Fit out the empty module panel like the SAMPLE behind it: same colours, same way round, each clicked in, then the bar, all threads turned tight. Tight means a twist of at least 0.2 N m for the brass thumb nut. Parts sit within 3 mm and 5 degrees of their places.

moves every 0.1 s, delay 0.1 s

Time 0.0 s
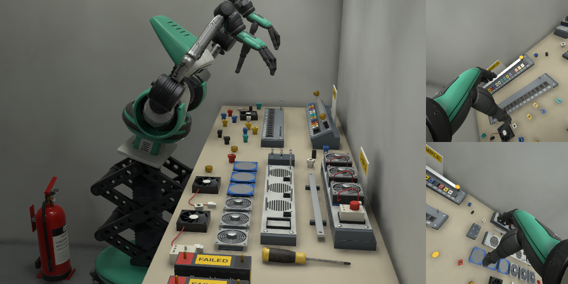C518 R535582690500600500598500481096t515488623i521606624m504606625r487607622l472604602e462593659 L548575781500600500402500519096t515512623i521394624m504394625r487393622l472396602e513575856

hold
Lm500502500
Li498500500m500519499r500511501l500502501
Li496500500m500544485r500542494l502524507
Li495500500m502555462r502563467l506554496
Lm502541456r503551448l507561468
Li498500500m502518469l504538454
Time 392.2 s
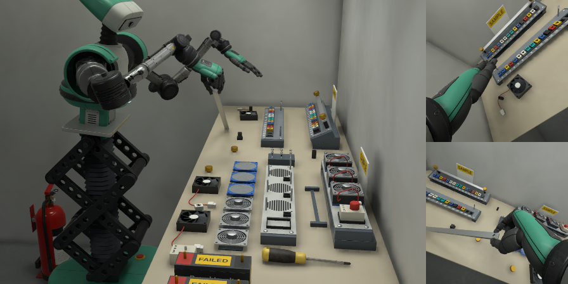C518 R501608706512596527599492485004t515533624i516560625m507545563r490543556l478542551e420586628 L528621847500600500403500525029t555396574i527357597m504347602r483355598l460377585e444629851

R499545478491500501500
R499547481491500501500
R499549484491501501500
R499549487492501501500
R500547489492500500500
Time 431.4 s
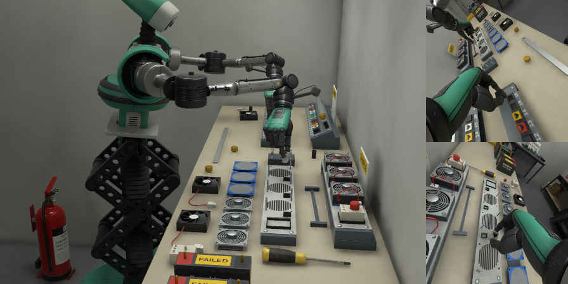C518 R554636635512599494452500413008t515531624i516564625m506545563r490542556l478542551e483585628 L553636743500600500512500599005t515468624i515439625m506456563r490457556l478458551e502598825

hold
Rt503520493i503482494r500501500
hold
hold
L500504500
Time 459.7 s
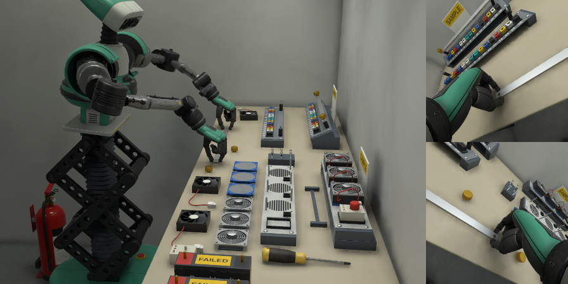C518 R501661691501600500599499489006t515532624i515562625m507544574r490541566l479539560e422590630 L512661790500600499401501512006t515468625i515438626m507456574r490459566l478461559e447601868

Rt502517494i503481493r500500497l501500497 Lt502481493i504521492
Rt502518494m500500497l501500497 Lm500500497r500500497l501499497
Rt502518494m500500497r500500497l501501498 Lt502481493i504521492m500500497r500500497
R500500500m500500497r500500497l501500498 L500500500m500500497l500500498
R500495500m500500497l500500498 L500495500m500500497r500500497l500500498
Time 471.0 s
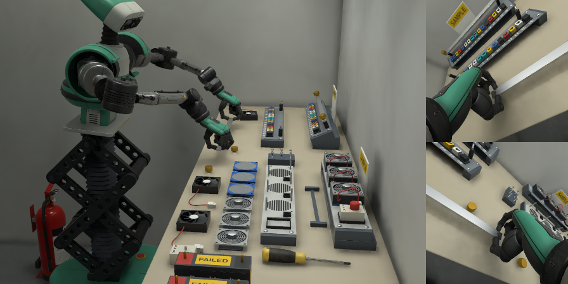C518 R504655698500600500599500486006t518532607i520560608m506545563r490542556l478541551e429589633 L518655796500600500401500515005t517468607i518440608m506455563r490457556l478458551e444599870

R503470502e501487500 L502469503
R508468506 L508467507
R515471512 L515471512
R525479519 L525480520
R533488524 L533489525
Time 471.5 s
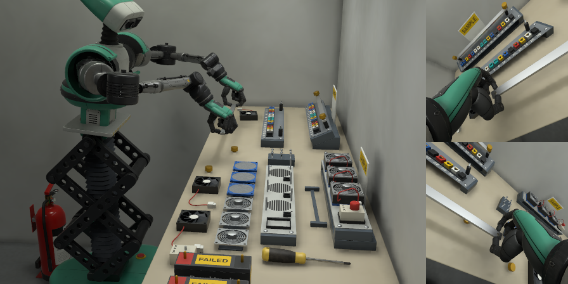C518 R510641702500600500599500486006t518532607i520560608m506545563r490542556l478541551e435583636 L524640801500600500401500515005t517468607i518440608m506455563r490457556l478458551e444595871

R539495528 L538495529e507496496
R541498530 L540498531
R542499531 L541499532
R542500531 L540500532500499500500
R542501531e529500540 L541500533
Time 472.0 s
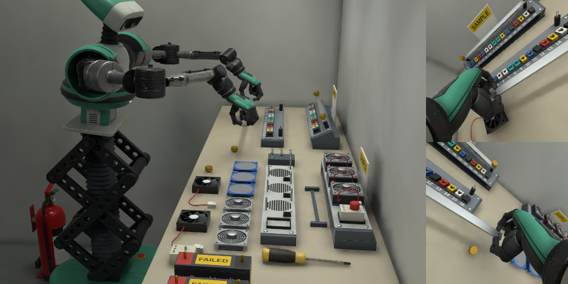C518 R529639716499600500599501486006t518532607i520560608m506545563r490542556l478541551e450583650 L543639815500600500401500515005t517468607i518440608m506455563r490457556l478458551e448594868

R542501531500499499500e527500544 L541500533
R542500531e524502546 L541500532
R542500531e521504550 L541499532
R541502529 L539502531
R539502527500500499500 L537502529
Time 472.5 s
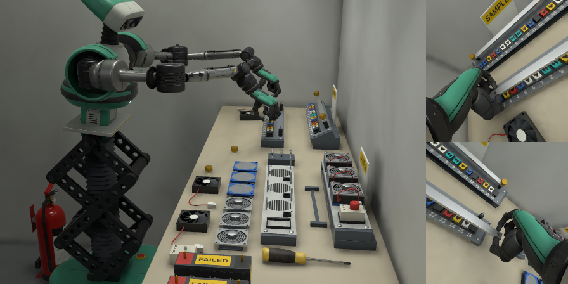C518 R554639734499600500599501487006t518532607i520560608m506545563r490542556l478541551e466584679 L567639832499600500401499514005t517468607i518440608m506455563r490457556l478458551e461596857

R531506522 L530506524
R524507517 L523507518500499499500
R514508509 L514507510t504485492
R507507504 L506505505
L501503502
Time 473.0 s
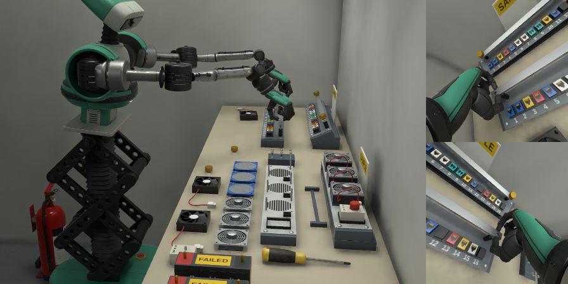C518 R564643741499600500599501487006t518532607i520560608m506545563r490542556l478541551e468588698 L577643840500600500401500514006t519468607i518440608m506455563r490457556l478458551e469595846

hold
hold
hold
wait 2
R499501500 L500501500
R498502500 L500502500
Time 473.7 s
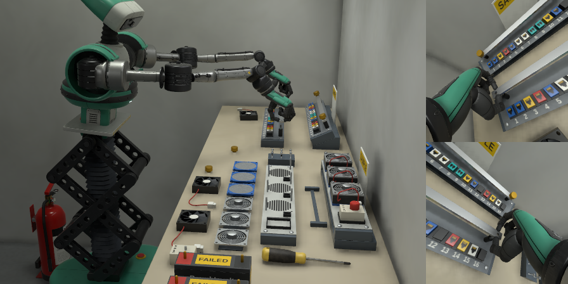C518 R565644742500600500599500487006t518532607i520560608m506545563r490542556l478541551e468588698 L577643841500600500401500514006t519468607i518440608m506455563r490457556l478458551e469596846

R498504501 L501504500
R498504501 L501504501
R498505501 L500505501
R499505500t503515492r500501500 L499505500
R499505499 L499505499
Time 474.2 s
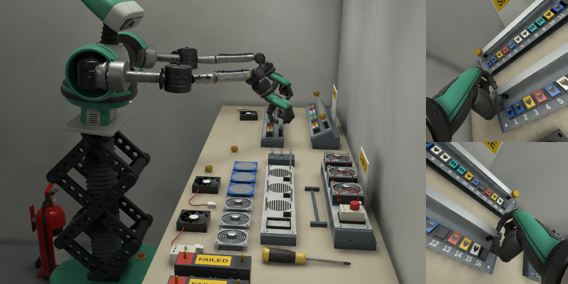C518 R564646742500600500599500487006t518532607i519560608m506545563r490543556l478541551e468589697 L578646841500600500401500514006t519468607i518440608m506455563r490457556l478458551e470596845

R500504500 L500504500
R500505500 L500505500
R500505500 L500505500
R499505500 L500505499
R499505500 L500504499
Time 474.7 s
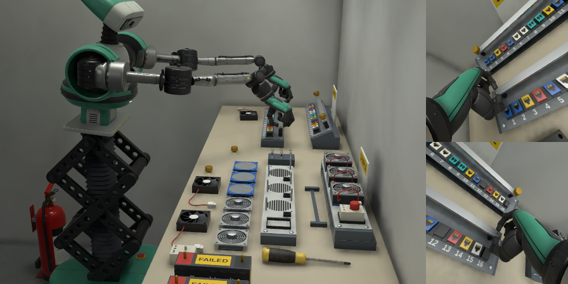C518 R564649742500600500599500487006t519532607i520560608m506545563r490543556l478541551e468591698 L578649841500600500401500514006t519468607i518440608m506455563r490457556l478458551e470598844

R499505500 L499504500
R500505500 L499504500t501485492i503515491
R500504500 L499505500
R500499500 L500499500
hold
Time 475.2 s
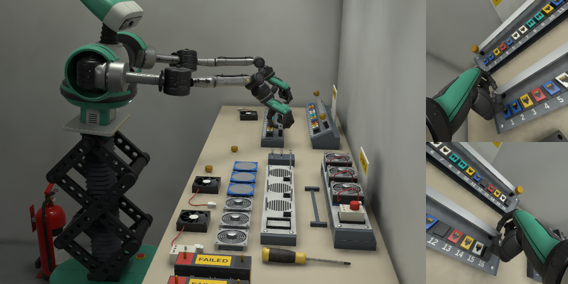C518 R564650742500600500599500487006t519532607i519560608m506545563r490543556l478541551e468592698 L578650841501600500401501514006t519468607i518440608m506455563r490457556l478458551e470598844

hold
hold
hold
hold
R500500500t501512494i501487493 L500500500t501488494i503513493
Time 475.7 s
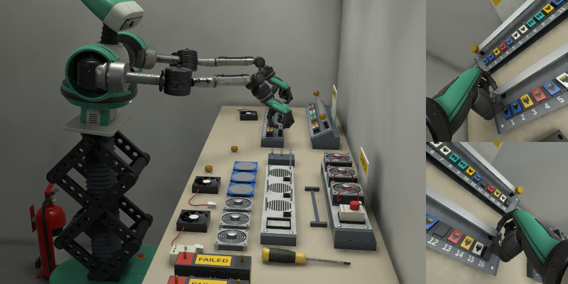C518 R564650742500600500599500487006t519532607i519560608m506545563r490543556l478541551e468592698 L578650841500600500401500514006t519468607i518440608m506455563r490457556l478458551e470598844

Rt500505498i500495498 Lt500495498i501505498
Rt500499500i501500500 Lt500501500i499500500
Ri501501500 Li499498500
Rt501498500i501502500 Lt500502500i499498500
Rt501497500i500503500 Lt500503500i499497500
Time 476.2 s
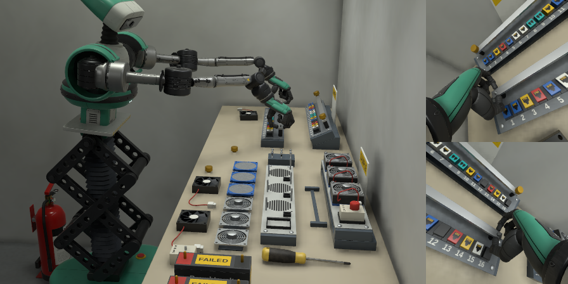C518 R564650742500600500599500487008t518531607i519562608m506545563r490543556l478541551e468592698 L578650841500600500401500514008t519470607i518438608m506455563r490457556l478458551e470598844

Rt500494500i500506500m500500501r500499501l500500501 Lt500506500i499494500m500500501r500501501l500500501
Rt498490500i498510499m500499505r500498503l500500503 Lt499510500i499490499m500501505r500502504l500502504
Rt498494500i498508499m500498507r500497505l500499503 Lt498506500i499492499m500502507l501503504
Rm500498508r500499506l501498505 Lm500501507r500501507l500501504
Ri499501500m500500506l501499503 Li500499500m500500506r500501505l500500502
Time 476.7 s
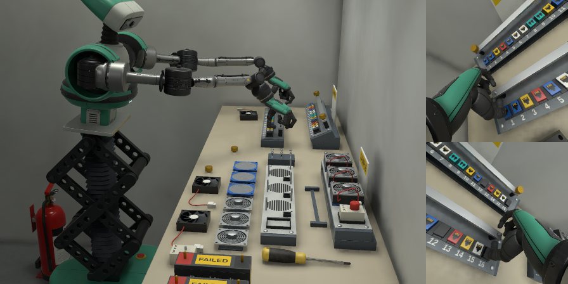C518 R564651742500600500599500487021t517522607i518572607m506543570r490540561l478540555e468592698 L578650841500600500401500514021t517479607i517428608m506457570r490459560l478461555e470598844

Rm500500504r500500502l500500503 Lm500499504r500501504l500500502
Rr500500502l500500502 Lr500500502
R499499500m500500501r500500502 Lm500500502r500500502l500500502
R499498500r500500502 L499498500m500500501
R500495499r500500502l501500501 L499495500l501500502
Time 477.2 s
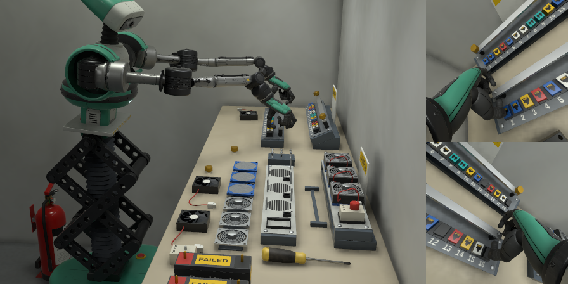C518 R564650742500600500599500487021t517522607i517572608m506543574r490541564l478540558e468592698 L578650841500600500401500514021t517479607i517428608m506456574r490460565l478460557e470598844

R500492500 L500492500
R499488500 L500488499
R499486501l500499501 L500485499l500500501
R500484500 L500484500
R500485500 L499485501
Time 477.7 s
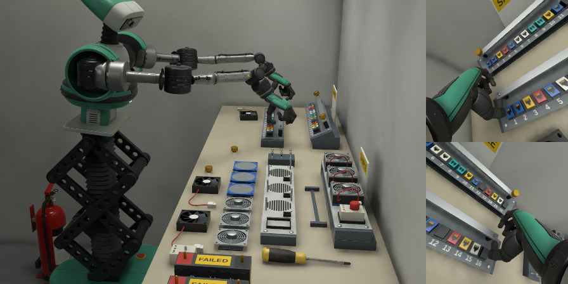C518 R564644742500600500599500487021t517522607i517572608m506544574r490541566l479539560e468589697 L578644841500600500401500514021t517479607i517428608m506456574r490460566l479461559e470596845

R500488500 L499489500
R500493500 L500493500
L500497500
hold
R499499500
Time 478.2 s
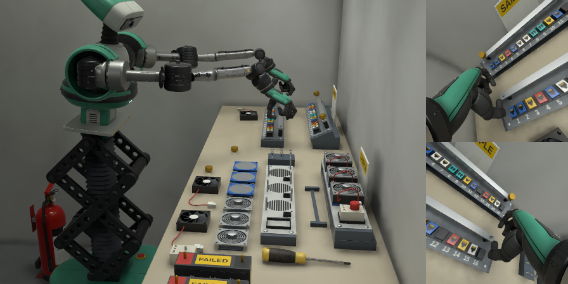C518 R564641742500600500599500487021t517522607i517572608m506544574r490541566l478539560e468588697 L578641841500600500401500514021t517479607i517428608m506456574r490460566l479461559e470595845

R499499500
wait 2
Lt500501503i500497505m500500503
Lt501509512i500488514m499496520
Lt500521517i501475517m498478541
Lt500529513i505475511m499453546
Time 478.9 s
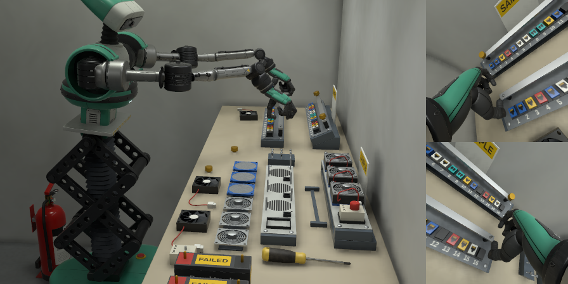C518 R564641742500600500599500487021t517522607i517572608m506544574r490541566l478539560e468588697 L578641841500600500401500514031t517484615i516419619m506456587r490460566l479461559e470595846

Lt500523505i506481502m500450530
Lt498513499i506491499m502458510
Lt498505498m502478500
hold
hold
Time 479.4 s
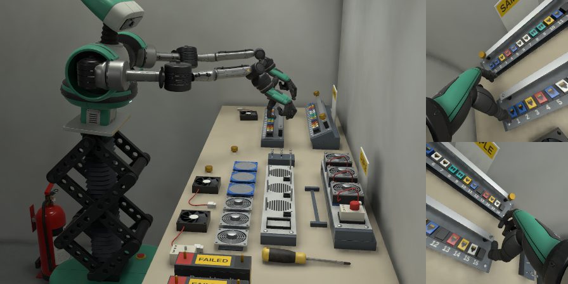C518 R564641742500600500599500487021t517522607i517572608m506544574r490541566l478539560e468588697 L578641841500600500401500514096t516511623i524396625m506395626r490460566l479461559e470595846

Rt500499503i499503505m500500504 Lm500499500
Rt501491512i500512514m499504520
Rt500479517i501525517m498520541
Rt500471513i504525511m500553545
Rt499475504i506516503m501553529
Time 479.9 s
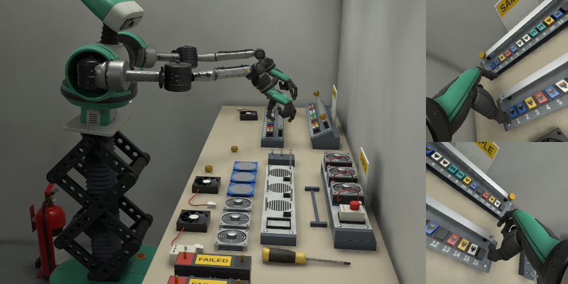C518 R564641742500600500599500487050t518507622i517593625m505553606r490541566l478539560e468588697 L578641841500600500401500514096t515512623i524396625m507394625r490460566l479461559e470595846

Rt498486499i506509499m502539509
Rm501519500
hold
hold
hold
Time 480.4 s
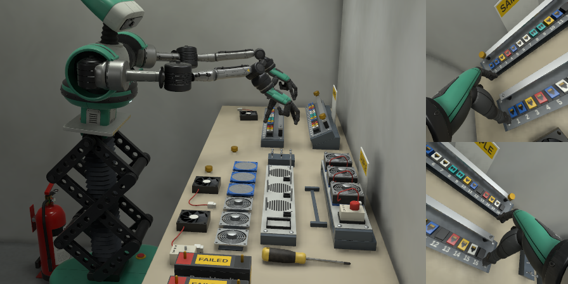C518 R564641742500600500599500487096t515488623i523604625m506605625r490541566l478539560e468588697 L578641841500600500401500514096t515512623i524396625m507394625r490460566l479461559e470595846

hold
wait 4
R495495495500499500500t500503501i500497501m500496500 L496498493t500490502i500503501m500503500
R490490489500498500500t500508501i500491500m500490500 L492498483500499500500t500485502i500509501m500509500
R481486479500497500500t500511501i500489500m500487500 L486498470500497500500t500483501i500511500m500512500
R472486470500496500500t500512500i500490499m500487500e491490445 L480496458500496500500t500488500m500512500
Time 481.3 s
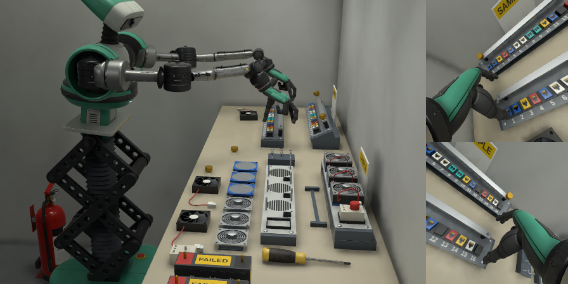C518 R560638738500600499599500490085t515496624i523595626m506597625r490541566l478539560e468586687 L575640834500600500401500512080t515498625i524405627m507402625r490460566l479461559e467596850

R464490460500495500500t500511500i500490500m500488500e483491435 L475496449500495500500t500489500i500503498m500512500
R459494455500493501500t500512500i500487500m500488500e476495434 L473496444500495500500t500487500i500506499m500512500
R457498453500493501500t500514500i500487500m500488500e469498436 L473496441500495500500t500491500i500511500m500512500
R457500452500493501500t500512500i500488500m500488500e464500441 L473497442500495501500i500512500m500512500e503499497
R456500452500493501500t500511500i500495500m500490500e459500446 L474497442499495501500t500497500i500512500m500511500e507499492
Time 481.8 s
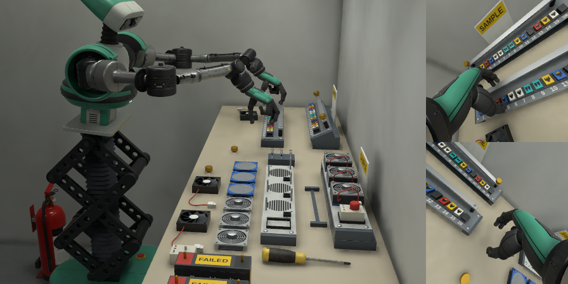C518 R539635715501600500600499500048t515515624i523577625m506578625r490541566l478539560e454584654 L560639806501600501400501503049t515483624i524418625m506421626r490460566l479461559e464597853

R456500452500492501500t500504500i500495500m500495500e454500451 L473497442499495501500i500511500m500505500e509501488
R456500453500492501500t500502500i500497500m500497500 L473498442499495500500i500505500m500504500e512503483
R456501453500493501500t500503500 L473500442500494500500t500497500i500504500e514504478
R457502453500493501500t500506499i500497499m500496499r500500499l500500499 L473503443500494501500t500500499i500501500m500501500e516505474
R458505453500493501500t500501500i500499500m500499500r500499500l501500500 L473506443500495501500t500493499i500505499m500504499r500500499l500500499e516506470
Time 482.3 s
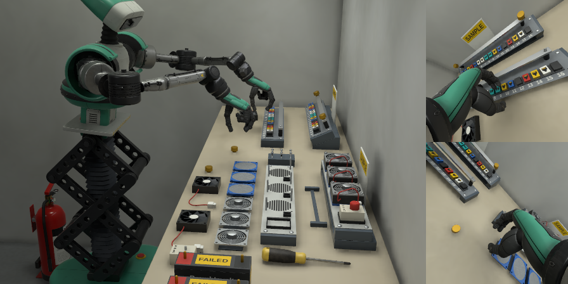C518 R516635691501600500599499513035t515522624i523572625m506571625r490541566l478539560e426584632 L546639776500600500400500492037t515480624i524428625m506428625r490460566l479461559e470599844

R460512455500493501500t500506499i500497500m500497500r500500499l500500499 L474509443500495500500t500499500i500501500m500501500r500500501l500501500e516506466
R462519458500494501500t500499501i500501501m500502501r500500501l501500500 L474510443500495500500t500494500i500503500m500503499r500500499
R467527463500495501500t500499500 L474511443500495501500t500501500i500498500m500498500r500500501
R473529469500495501500 L473512443500495501500t500501500
R480524478 L474511443500495500500i500498500
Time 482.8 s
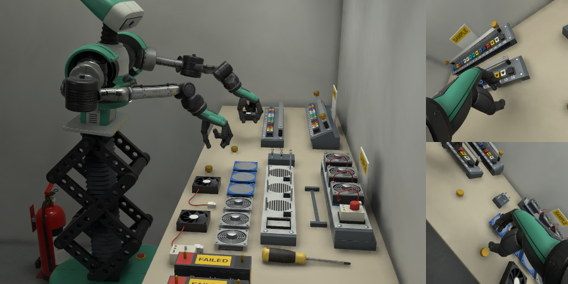C518 R499644672500600500597500523034t515523624i523571626m506571625r490540566l479539559e403586625 L533643749500600500401500484031t515476624i524430625m506429625r490460566l478461559e476602828

R487516486500498500500 L474511445500495500500e505505451
R494508493 L475510448500495500500e502503453
L478508454499496500500e499503456
L484507466499497500500e498504467
L490504478500498500500
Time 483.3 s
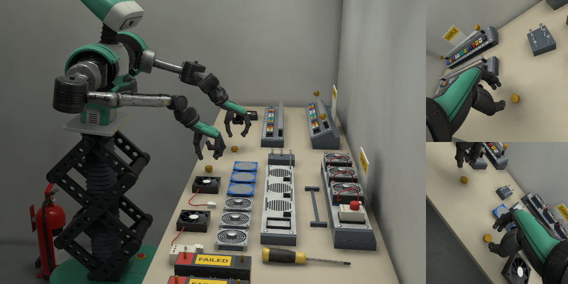C518 R494650667500600500597500526035t515522624i523572626m506572626r490540566l479539559e395586625 L519649721500600500403500475034t515478624i524429625m506428625r490460566l478461559e477605800

L495502490
hold
hold
hold
L500500500
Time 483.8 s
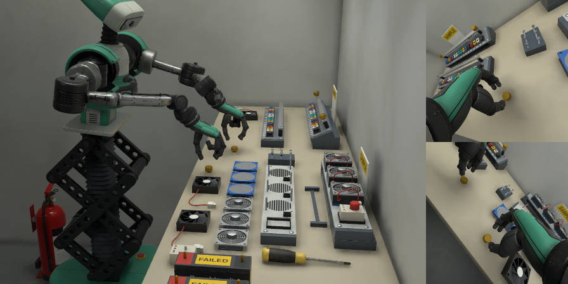C518 R494650667500600500597500526035t515522624i523572626m506572626r490540566l479539559e395587625 L518649719500600500403500475034t515478624i524429625m506428625r490460566l478461559e477606797

R500502500 L500502500
R500505500 L500505500
R500510501 L500510500
R500515501 L500514500
R500517500 L500517500
R500516500 L500516500
